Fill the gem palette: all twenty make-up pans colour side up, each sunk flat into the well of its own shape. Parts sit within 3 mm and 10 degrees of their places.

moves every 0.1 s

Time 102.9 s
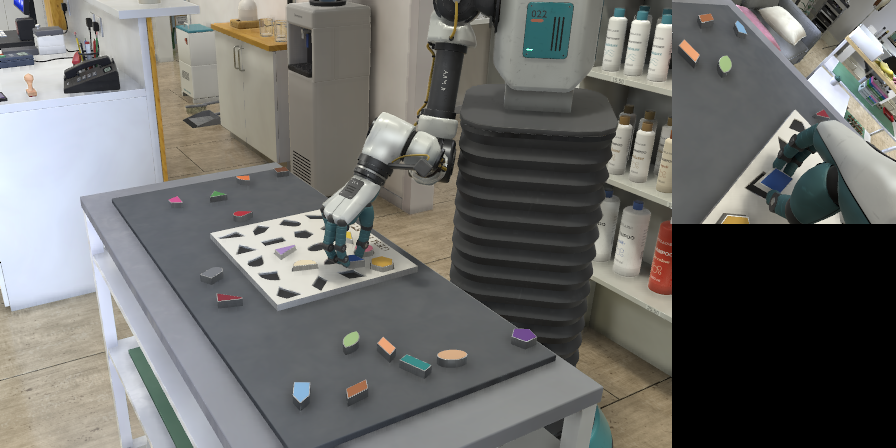C524 R511640530500600500424500435021t515528624i523564625m506564625r490542556l478542551e558623614

hold
R502501500499499500500
R501505500
R501508501500499500500
R501508500t500514496i500493498
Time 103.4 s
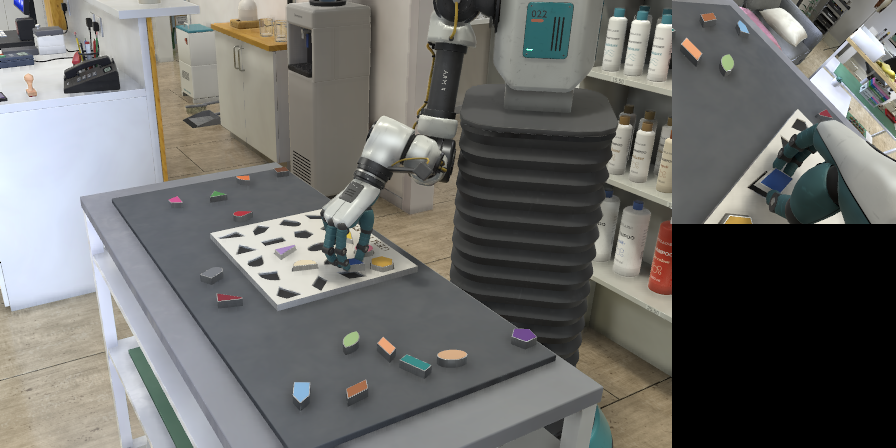C524 R511642530500600500425500434021t515528624i523564625m506564625r490542556l478542551e558623615

R501507500
R501505500
R501503501
R501502501
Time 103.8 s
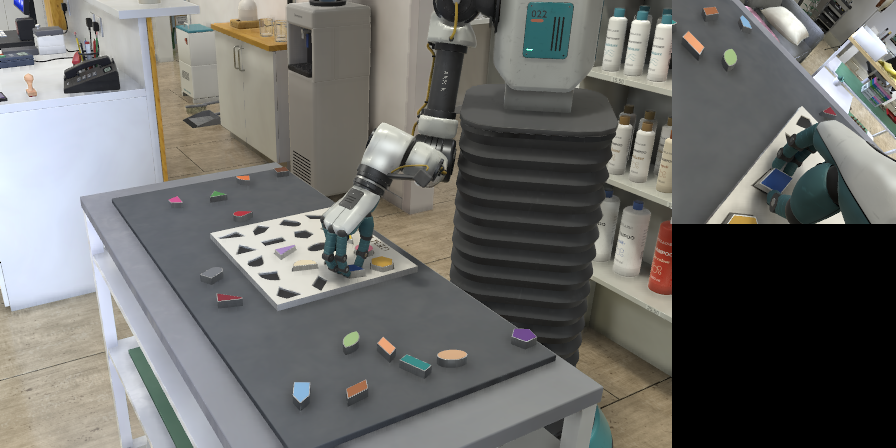C524 R511645530500600500425500434021t515528624i524563625m506564625r490542556l478542551e558624616

hold
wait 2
R501498500t500507498i499497499m500497499
R501497500t500499500i500499500m500499500
R501496500t500498500i500502500m500502500
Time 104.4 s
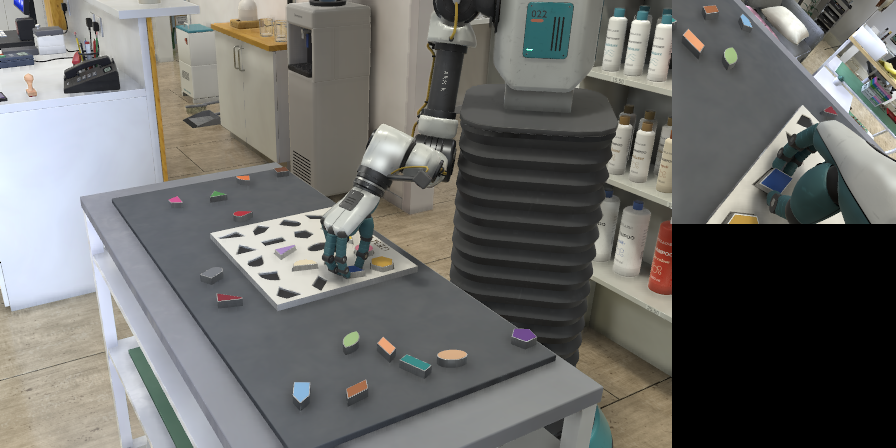C524 R511646530500600500425500434022t515527624i524564625m506565625r490542556l478542551e558624616

R501495500t500496500i500504500m500504500
R501491500i500504500m500504500
R502486500t500498500i500505500m500503500r500500501l500500501
R504484495500498500500i500503500m500502500r500500503
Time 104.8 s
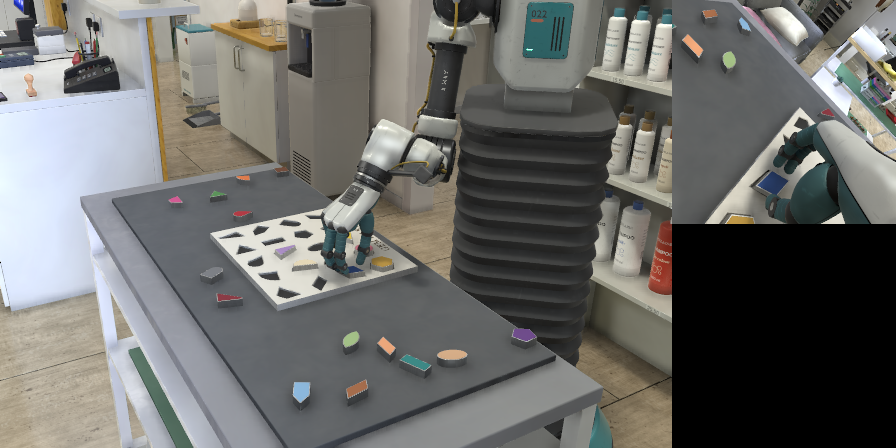C524 R511643529500600500425500434030t514523624i524568625m506569625r490542556l478542551e558623615

R508485489500495500500t500498500i500504500m500504500r500499503l501498505
R513488479500490500500r500498507l500499503
R518491470500486501500l501497504
R525492459500482501500t501499500r500500504l501498503
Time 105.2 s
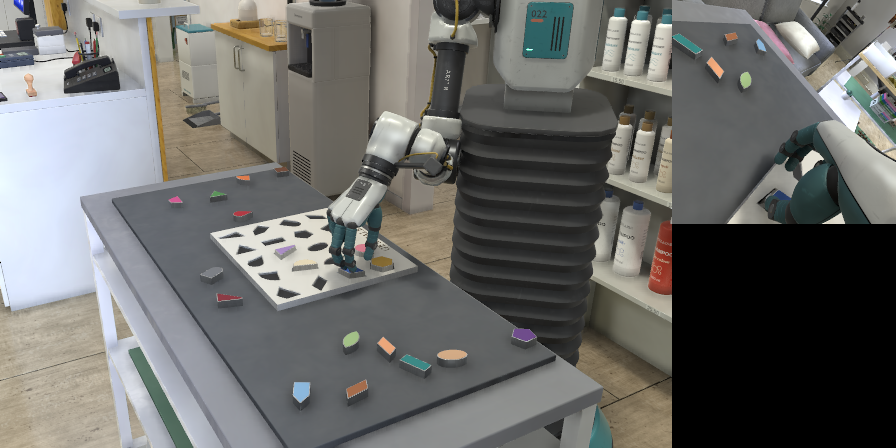C524 R516638522500600500433500425035t514521624i524572625m506573625r490540563l478540556e561622607

R529493451500479500500r500500502l501499503
R531493448500477500500r500500502
R532494447499476500500
R532495447499476500500l500500501
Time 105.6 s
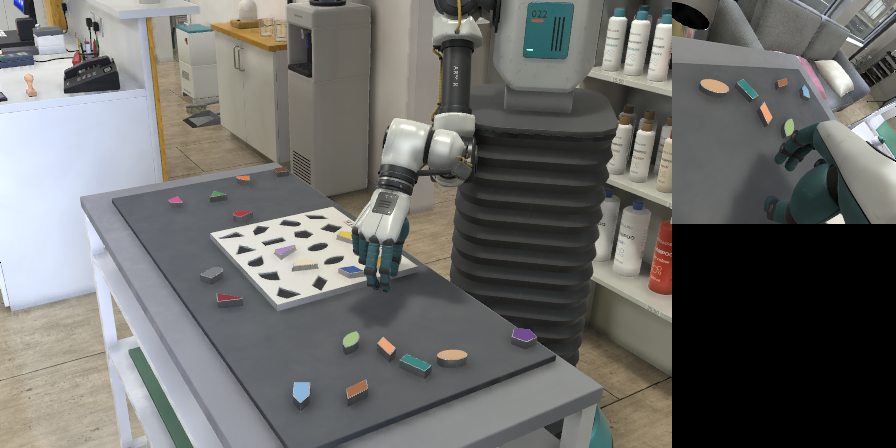C524 R527636501500600500460500409036t515521624i524572625m506573625r490540566l479539558e566616592

R531497448499477500500
R531498448499477500500
R531500449499477500500
R528501454499479500500
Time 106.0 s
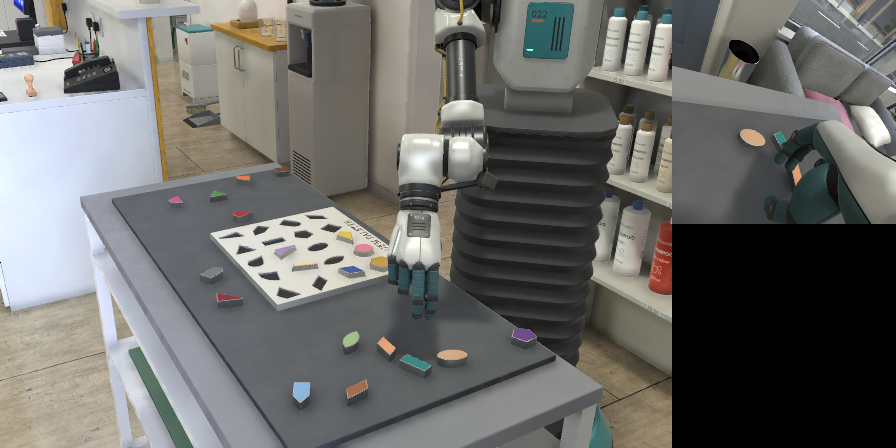C524 R539636480499600500491500400036t515521624i524572625m506573625r490540566l479538559e567605576

R524503462500482499500
R518505472500487499500
R512507481499492500500
R506508491499496500500
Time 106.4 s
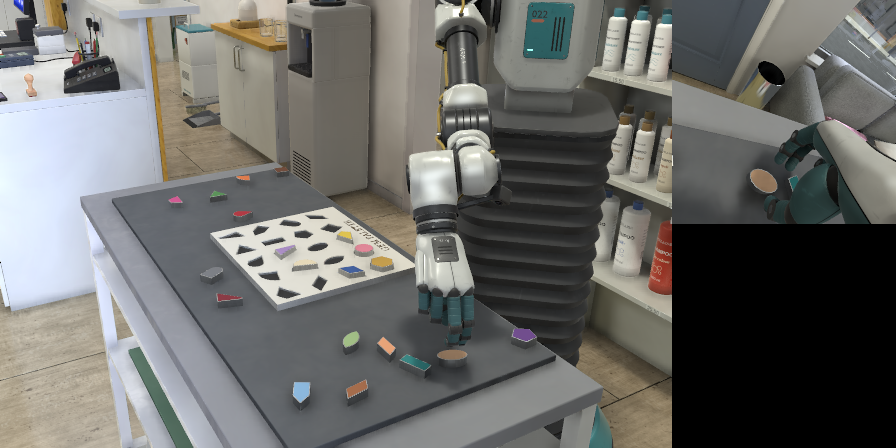C524 R547638467500600500511500401036t515521624i524572625m506573625r490540566l479538559e566594566

R502508497499498500500
R500505501
hold
hold
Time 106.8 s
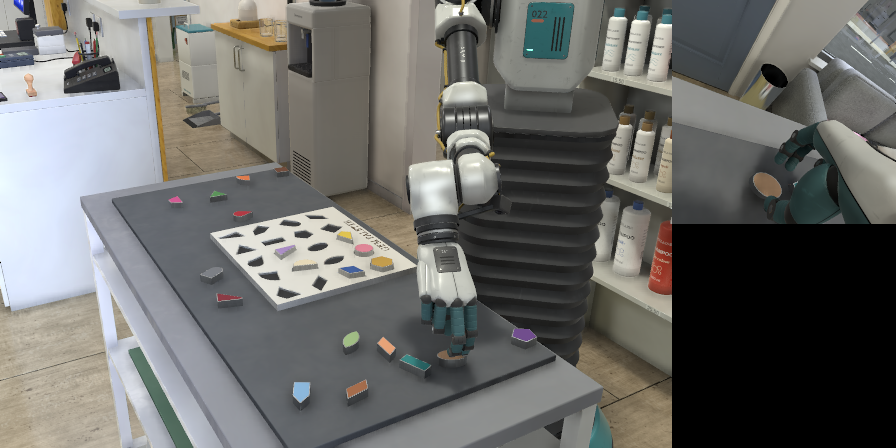C524 R547641466500600500513500401036t515521624i524572625m506573625r490540566l479538559e566594566

hold
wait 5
R501504502
R502509503
R502513503
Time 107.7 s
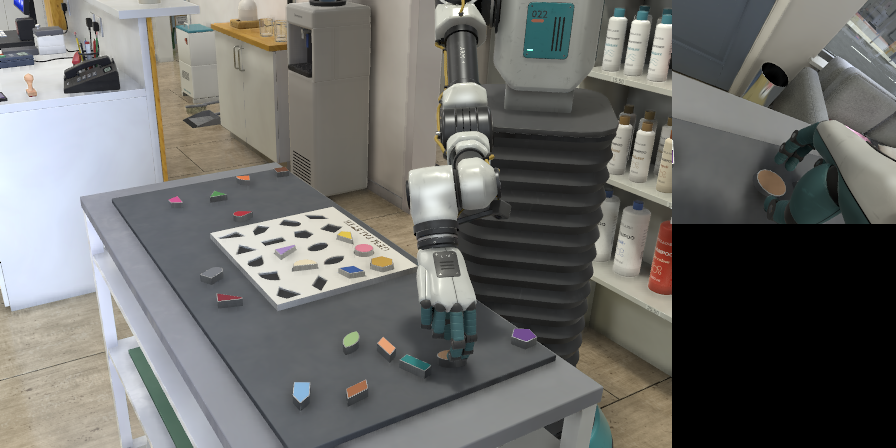C524 R547644467500600500513500401036t515521624i524572625m506573625r490540566l479538559e566594566

R501511501t500505500i500495500m500495500
R501508501t500509500
R501504500t500504500i500495500m500495500
R501501501t500503500i500494500m500495500
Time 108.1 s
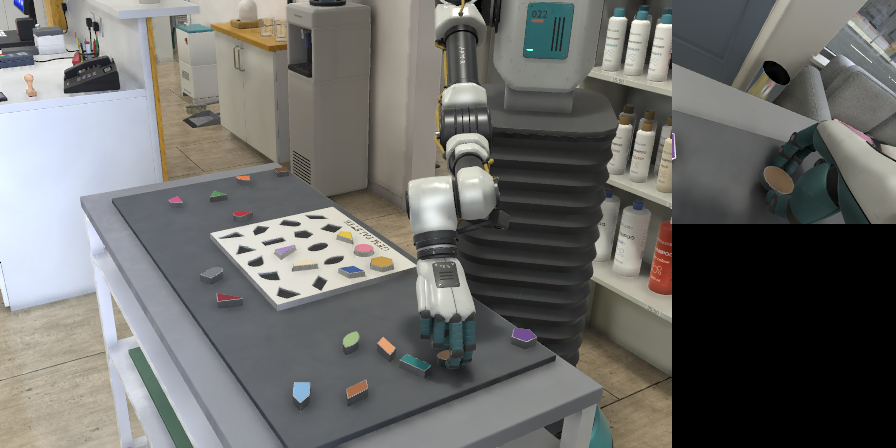C524 R548648466500600500513500401025t515527624i524567626m506568625r490540566l479538559e566594566

R501500501i500498500m500498500
Rt500505499i499498499m500498499l500501500
Rt501510497i499497498m500497498r500500497l500501498
Rt501514496i499494498m500495497l501500497
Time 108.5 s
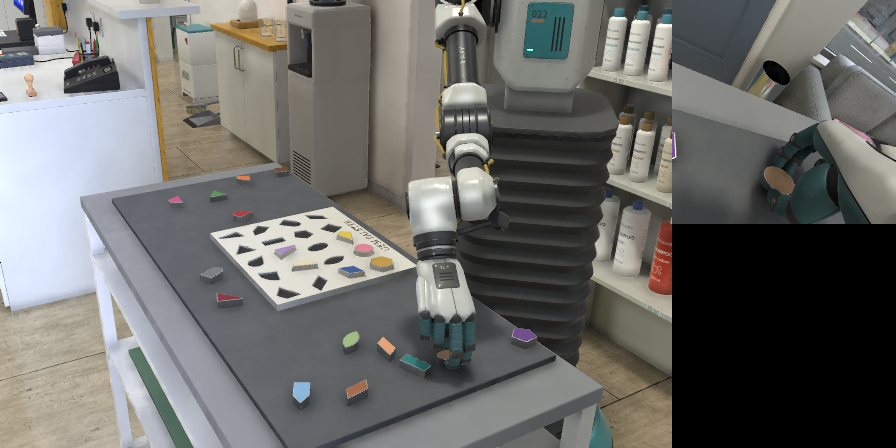C524 R547648467500600500513500401021t515529624i524566625m506566625r490540564l478539558e566594566

Rt501512497m500495498r500500497l501501497
Rm500494498r500500497l501501498
R501496501r500500497l501501498
R501492501r500500497l500500498
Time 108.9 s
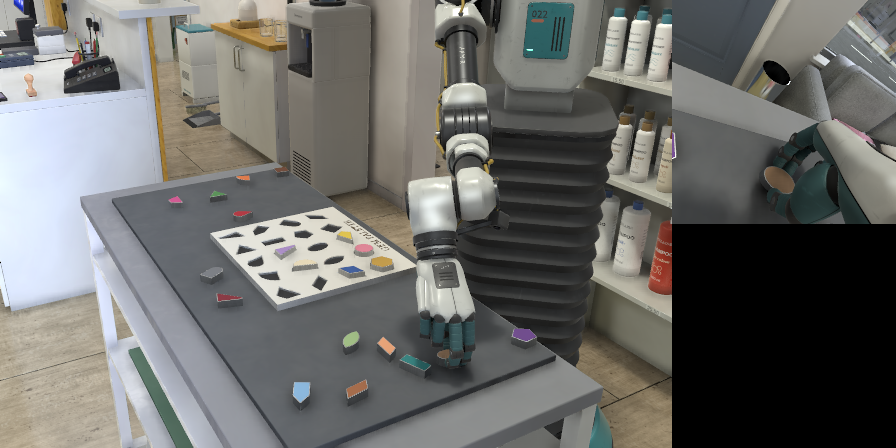C524 R547648467500600500513500401021t515529624i524565625m506566625r490540561l479540555e566594566

R501488500r500500497l500500498
R502484500
R500483504r500501497l500501498
R496483510501499500500
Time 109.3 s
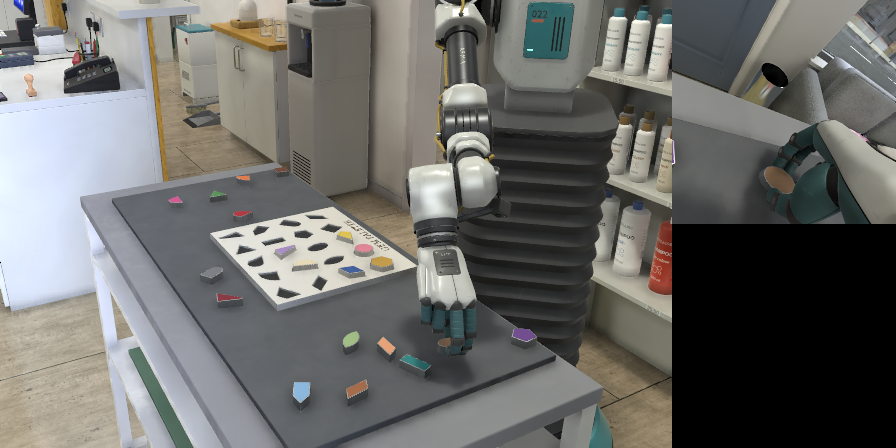C524 R547642467500600500513500401021t515529624i524565625m506566625r490541558l479541552e566595567

R490486519501496500500
R485488529500494500500t501512497r499501499l500501499
R479491540500492500500
R473492551500490500500
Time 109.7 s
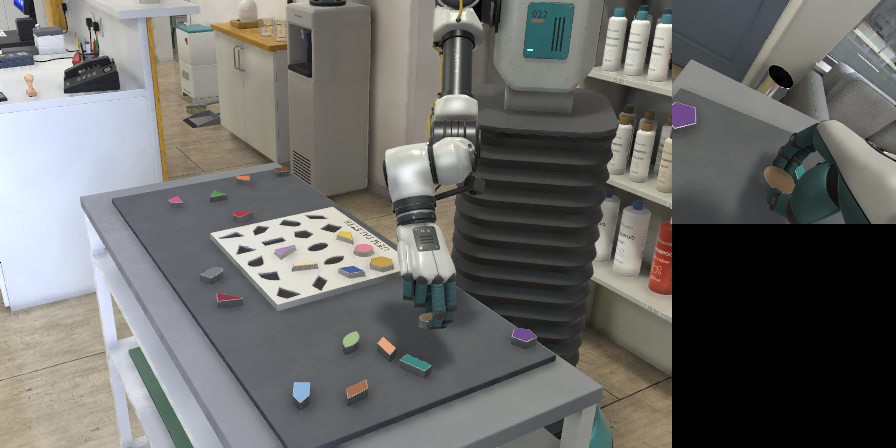C524 R540638480500600500521500402021t515529624i524565625m506566625r490542556l478542551e562603574

R469493557500488500500
R467494560500488500500r500501499
R467494560501488500500
R468493560501488500500
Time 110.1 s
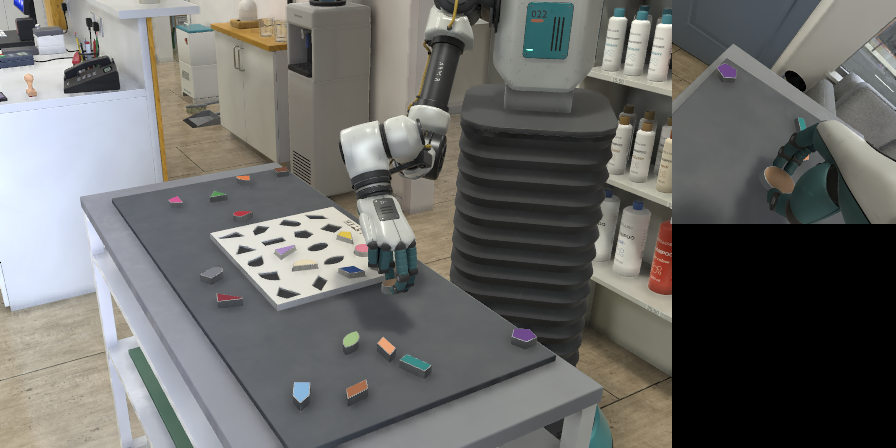C524 R527636503500600499537500407021t515529624i524565625m506566625r490543556l478542551e548613591

R468493560501487500500
R467494560501487500500
R467496559501488499500
R468497558500489499500
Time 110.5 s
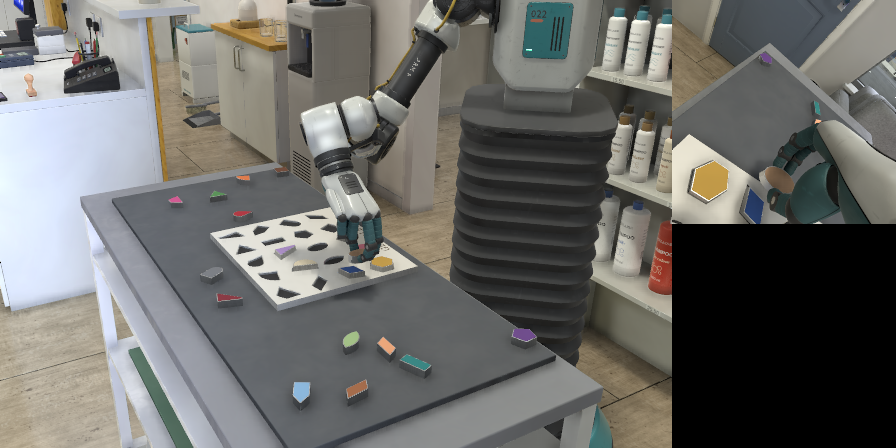C524 R514635527499600500552500415021t515529624i524565625m506566625r490543556l478542551e524611616

R470498555500489499500
R472499552500489499500
R474500548501490499500
R477501544501492500500
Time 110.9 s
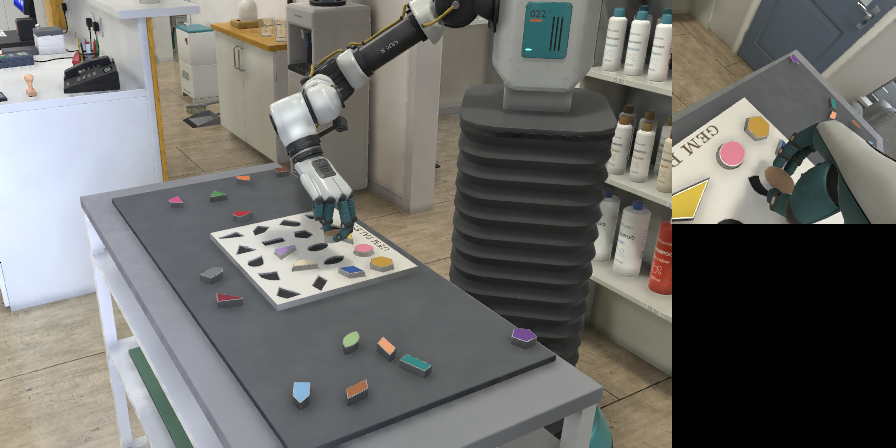C524 R503635548500600500564500423021t515529624i524565625m506566625r490543556l478542551e501589641

R480503538500493500500
R485504528500495500500
R489506518500496500500
R495507509
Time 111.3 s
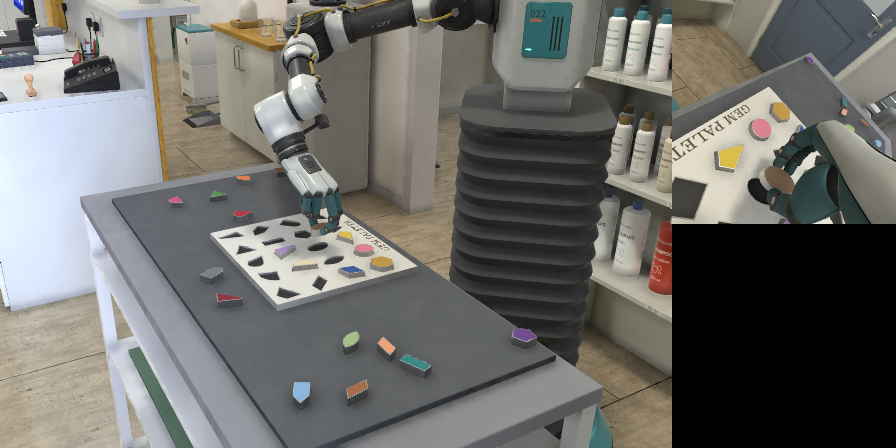C524 R497638558499600499569500428021t515529624i524565625m506566625r490543556l478542551e491565648

R498509503
hold
R501502500
hold
hold
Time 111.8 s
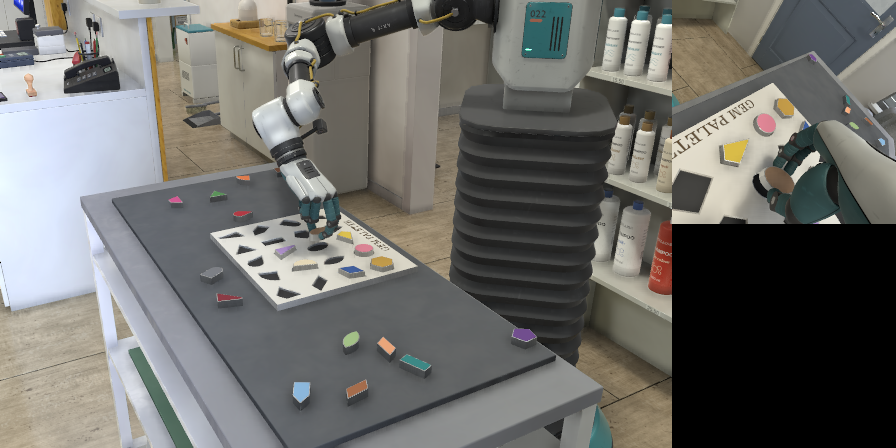C524 R496640558500600500570500428021t515529624i524565625m506566625r490543556l478542551e492568649

hold
R501501499
R500504498500501500500
R499507498
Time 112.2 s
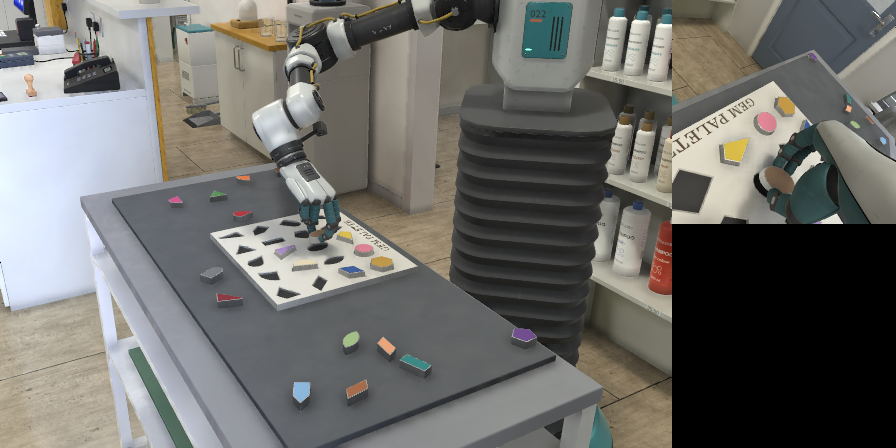C524 R496642558500600500569500428021t515529624i524565625m506566625r490543556l478542551e493570649

R500509499
R501509500
R501506500
R501503500
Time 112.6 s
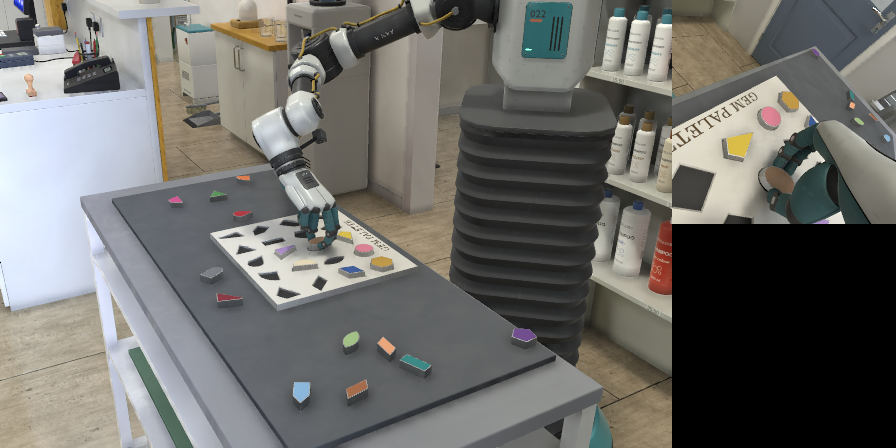C524 R496645558500600500569500428021t515529624i524565625m506566625r490543556l478542551e495577649

R501501500
R501500500
hold
hold
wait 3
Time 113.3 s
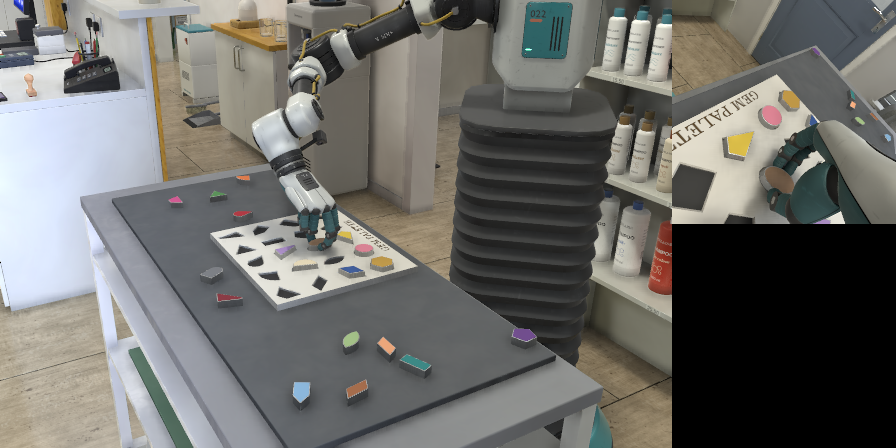C524 R496646558500600500569500428021t515529624i524565625m506566625r490543556l478542551e496578649

R501499499
hold
hold
Rt500512497m499495499
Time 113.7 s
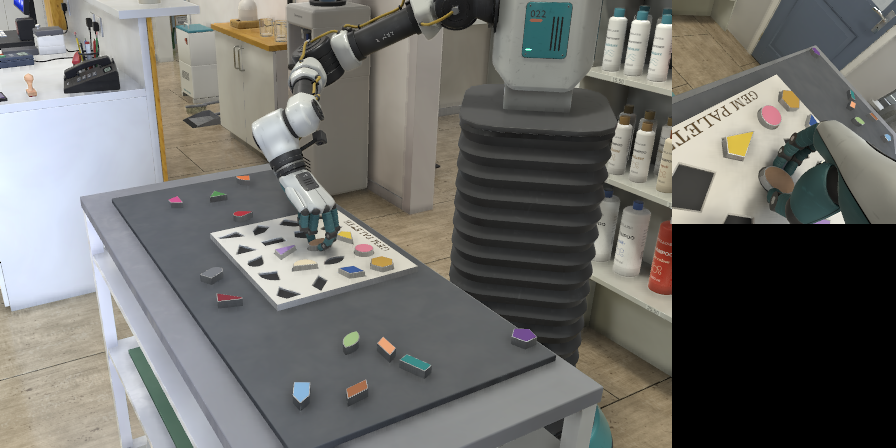C524 R496646558500600500569500428021t515529624i524565625m506566625r490543556l478542551e496578648

hold
Rt500509498i500496499m500496499
Rt500503499i500498499m501499499
R501498500t500499500i500501500m501501500
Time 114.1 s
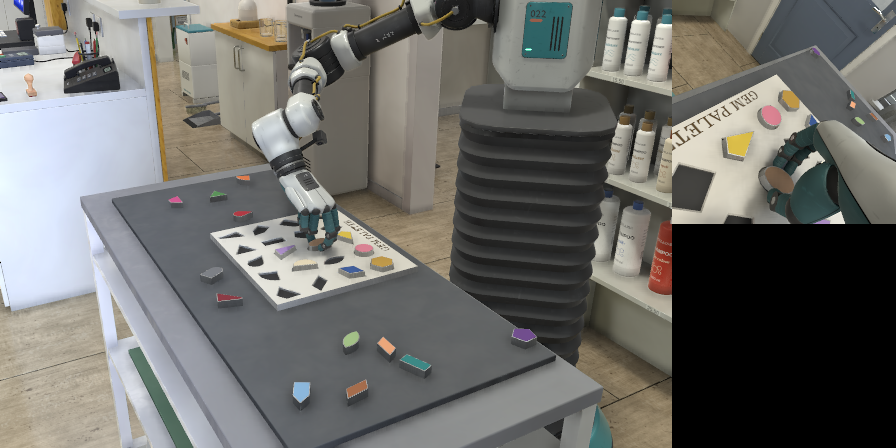C524 R496646558500600500569500428022t515529624i524566625m506566625r490543556l478542551e496578648

R501497500t500497500i500503500m500503500
R501495500t500497500i500503500
R501491500
R502487499t500498500r500498502l500499501
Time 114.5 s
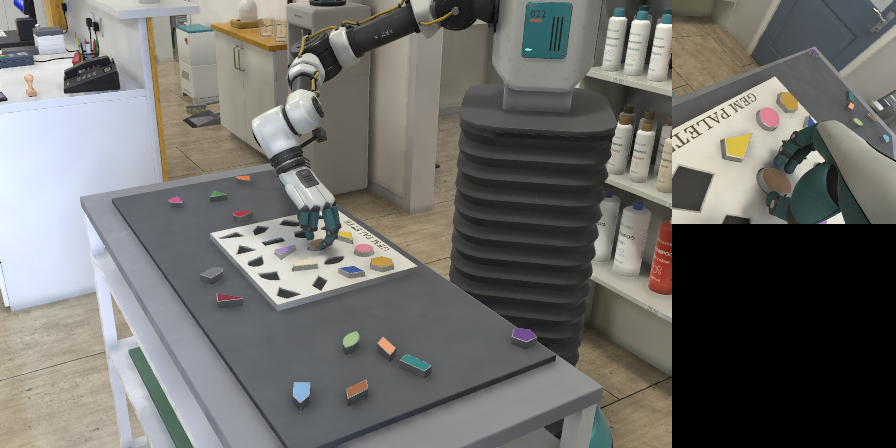C524 R496644558500600500569500428028t515526624i524569625m506569625r490543556l478542551e495576649

R506484495t500498500i500501500m500501500r500498506l501498505
R512485490500499500500t500493500i500506500m500506500r500500505l500499503
R520488482500497500500i500507500m500507500r500500503l501499506
R529491473500495500500t500494500m500505500r500500502
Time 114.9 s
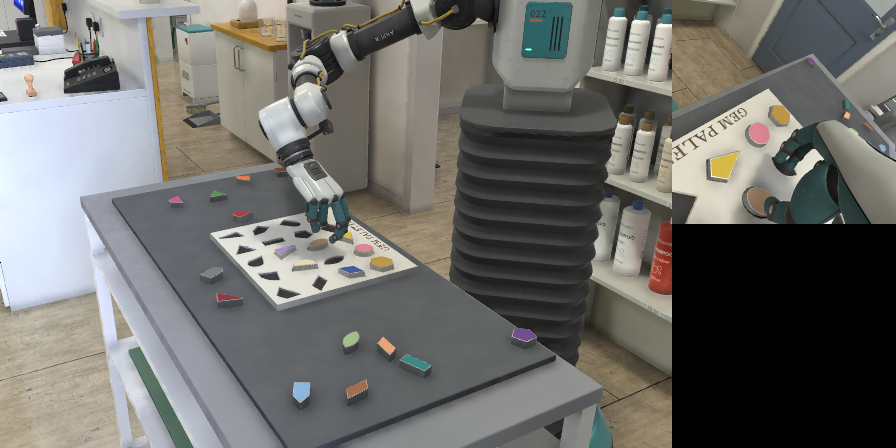C524 R501639553500600500571500429040t515520624i524575625m506575625r490541561l479540557e496578647

R537493464500494500500r500500502
R542494459500493500500r500500502
R547494455500493500500r500500502l500499501
R551493452501492500500r500500502
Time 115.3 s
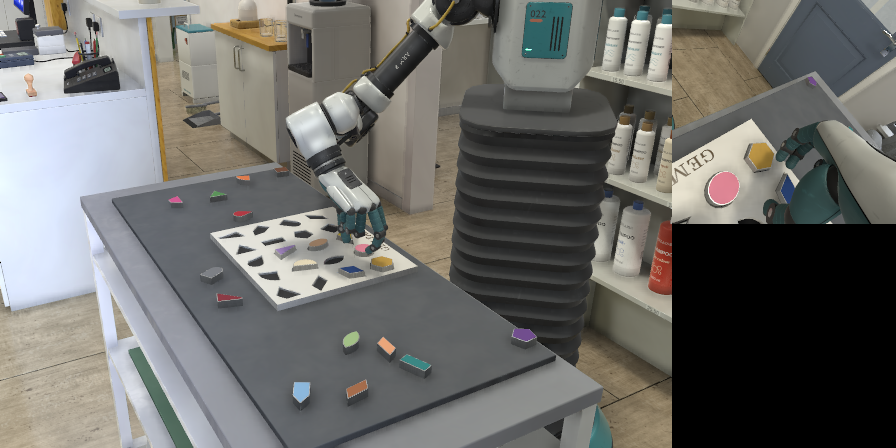C524 R518637536500600500577500436043t515518624i524576625m506576625r490541564l479539559e514604627

R553493451501492500500r500500502
R553494451500492500500
R553496451500492500500r500499501
R553497451500492501500
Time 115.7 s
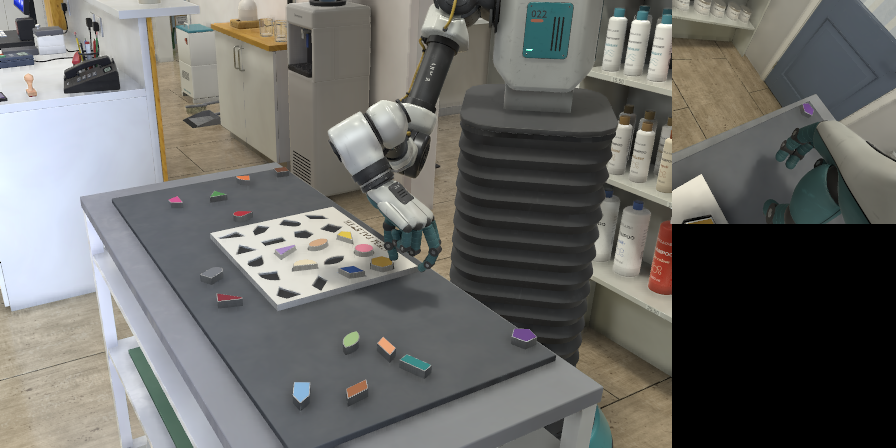C524 R539635516501600501584500445043t515517624i524576625m506576625r490540566l479539559e540613598

R553499452499492501500
R553500451499491500500
R551501452499491500500
R552500451499492500500
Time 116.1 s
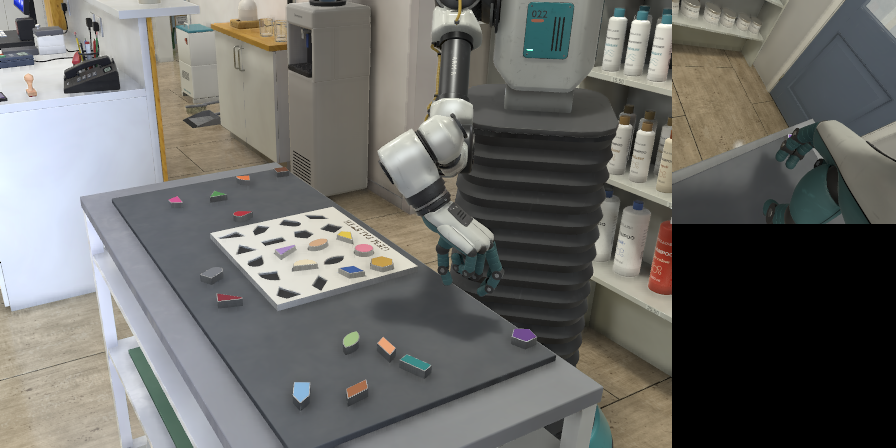C524 R559636495501600501590500456043t515517624i524576625m506576625r490540566l479539559e560605577

R548501456499493501500
R542502462499494501500
R532505471499495500500
R522506480
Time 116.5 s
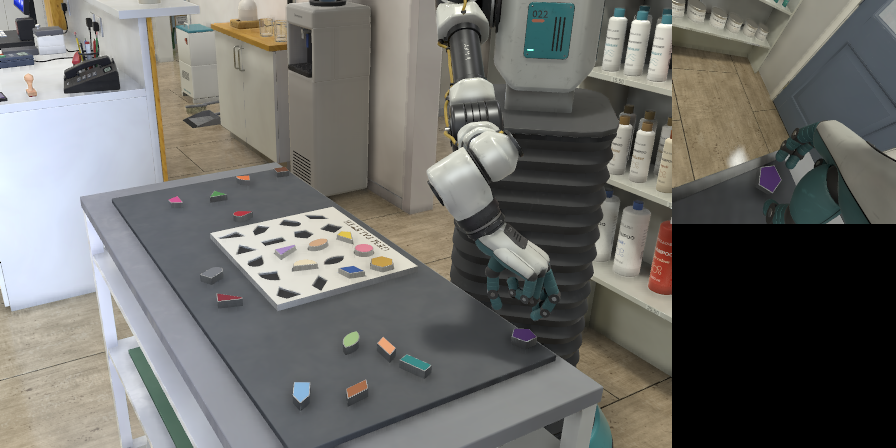C524 R575638481500600501593500464043t515517624i524576625m506576625r490540566l479539559e569591564

R511508489499499500500
R505509496
R501507500
hold
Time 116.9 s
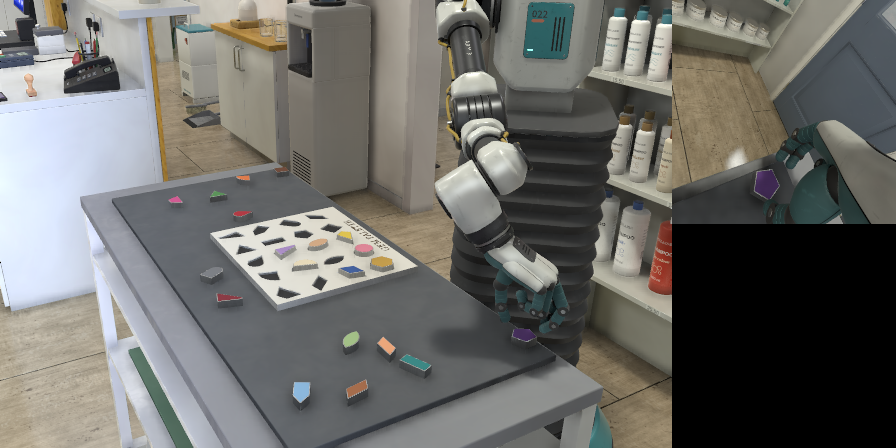C524 R577641479500600500594500465043t515517624i524576625m506576625r490540566l479539559e570587561

hold
hold
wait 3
R501498502
hold
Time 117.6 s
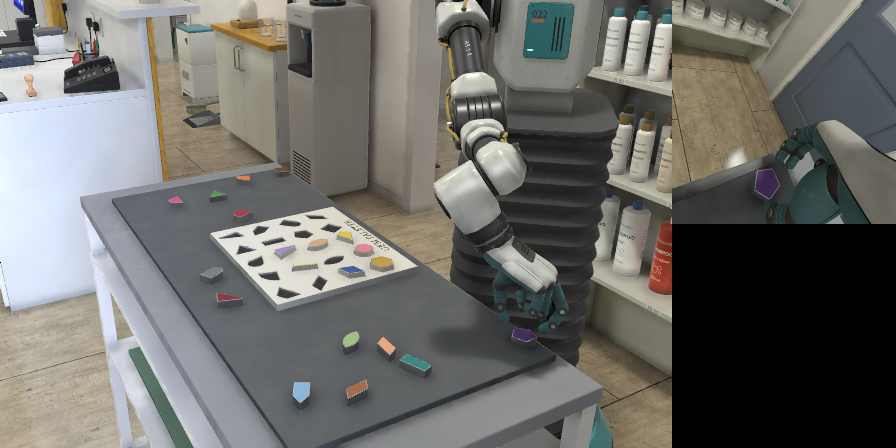C524 R576641479500600500594500465043t515517624i524576625m506576625r490540566l479539559e570588561

hold
hold
R502504502
R502509503500499500500
R502513503
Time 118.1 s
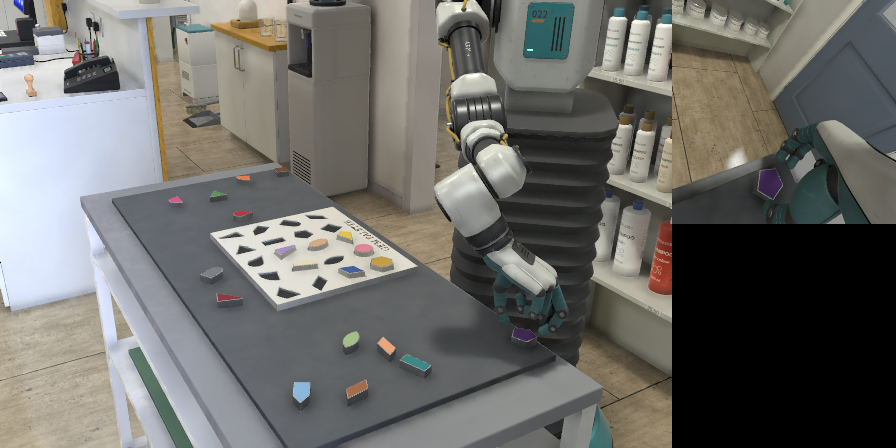C524 R577643480500600500594500465043t515517624i524576625m506576625r490540566l479539559e570588562

R501512501t500506500i500495500m500495500
R501509501t500510500i500490500
R501504501t500504500i500496500m500495500
R502501501t500503500i500496500m500495500
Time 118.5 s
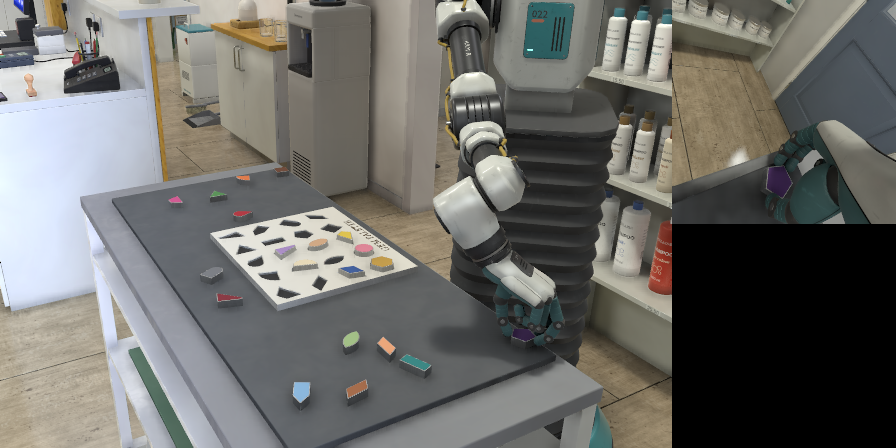C524 R577648480500600500594500465031t515524624i524569625m506571625r490540566l479539559e569588561

Rt500499500i499500500m500499500
Rt501504499i499498500m500499499r500500499l500501499
R501499501t501505499i499498500r500500497l501500497
Rt501506499m500499499l501500497
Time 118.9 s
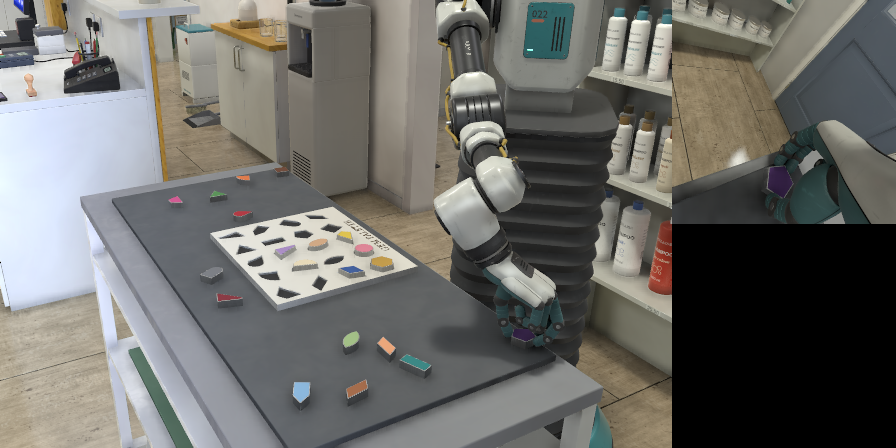C524 R577648480500600500594500465029t515524624i523569625m506569625r490540565l479539558e570587561

Rt500506499i500497499m500498499r500500497l501501497
Rt500507499i500496499m500497499r500500497l501501497
R501496501
R501493501t500508499i499495500m500496500r500500497l500500498
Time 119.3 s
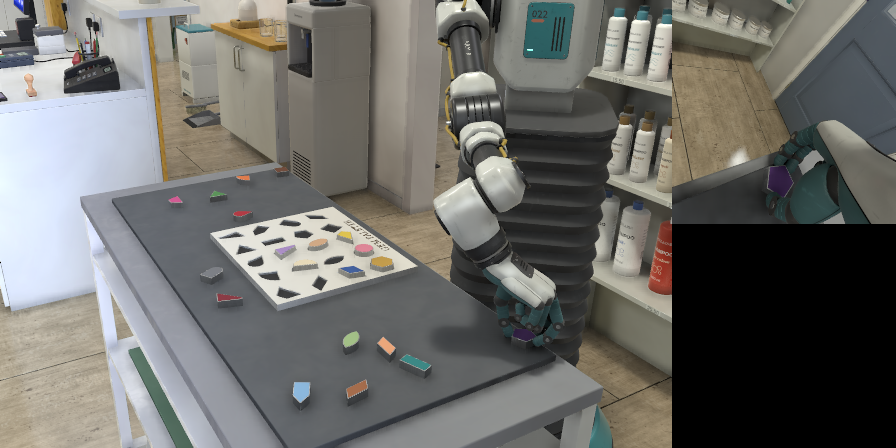C524 R577648480500600500594500465028t515525624i524568625m506569624r490540561l479540554e569587561

R501488501i499495499l500500498
R501485501t501509498i499494499m500495499r500501497
R499483505t501510498i499493499m500494499l500501498
R495484513
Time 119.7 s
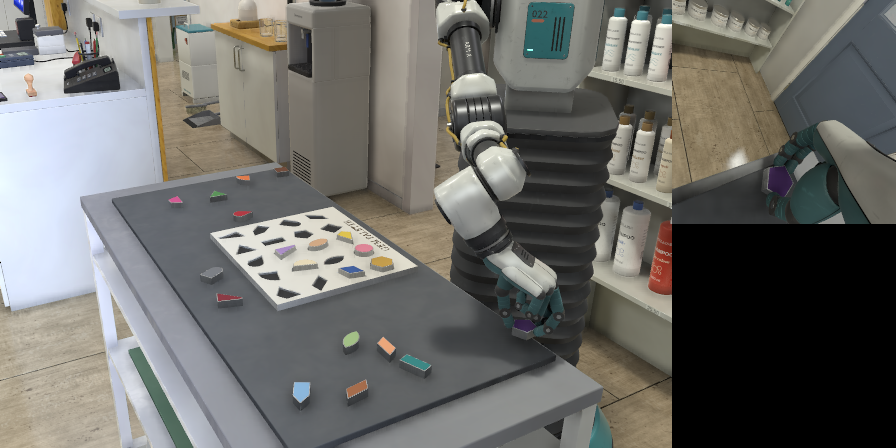C524 R577643480500600500594500465027t515525624i524568625m506568625r490541558l479540552e570589562

R492485518501499500500t501511498r499501499
R491485517t501512497i499493498m500495498l500501499
R494487512500499500500t501513497r500501499
Rr500501499
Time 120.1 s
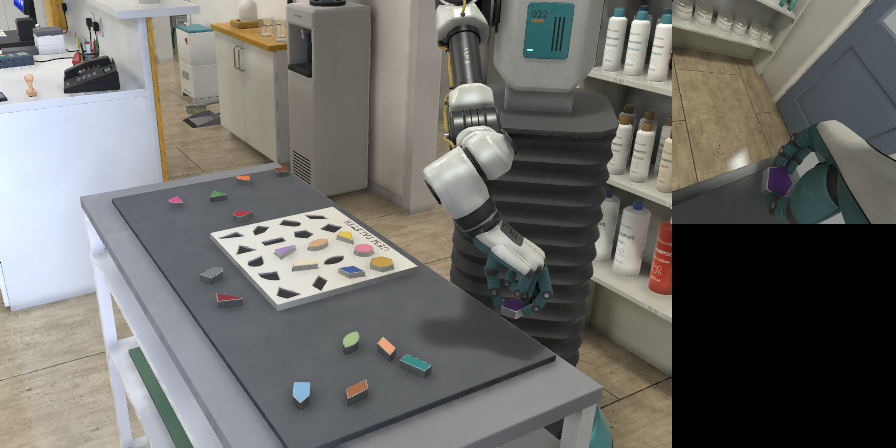C524 R573637486500600500594500466027t514525624i524567626m506568625r490541557l478542551e570595567

Rt501512497r500502499
hold
Rt502514497m500494498
hold
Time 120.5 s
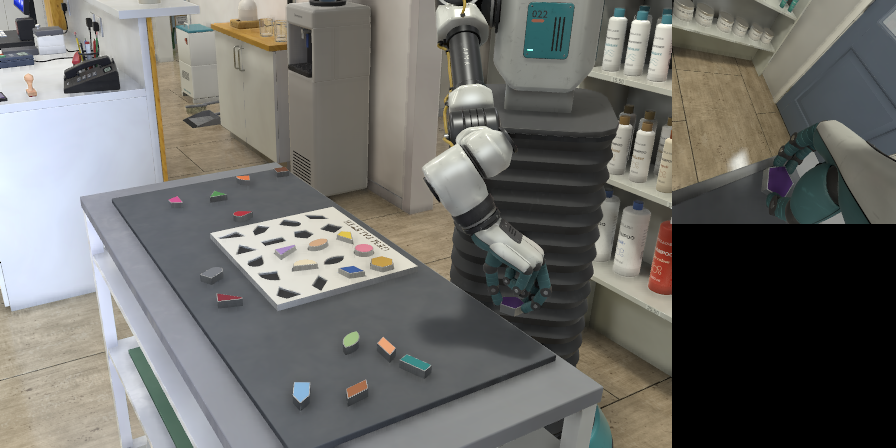C524 R573637486500600500594500467027t514525624i524567625m506568625r490543556l478542551e570595567

Ri499493498 B499500494
B498499484
B497498472
B496497461
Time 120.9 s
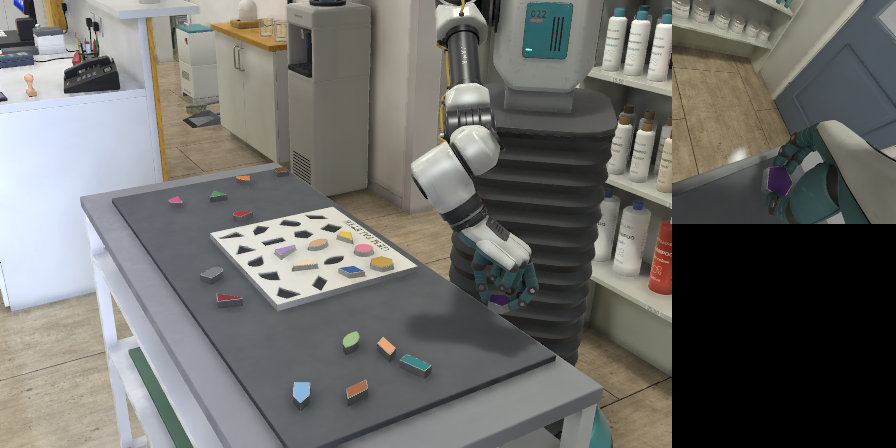C524 R567637489500600500593500462027t515526624i524567625m506568625r490543556l478542551e567595570

B494497451
B493497442
B493496436
R502498501 B492496430
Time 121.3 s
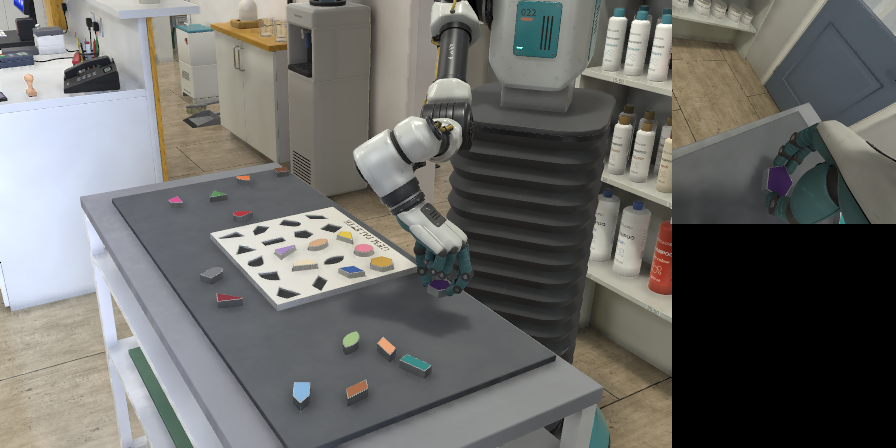C524 R544637502500600500585500447027t515526624i524567625m506568625r490543556l478542551e558595582

B491496425
B491496423
B491496423
B491496424
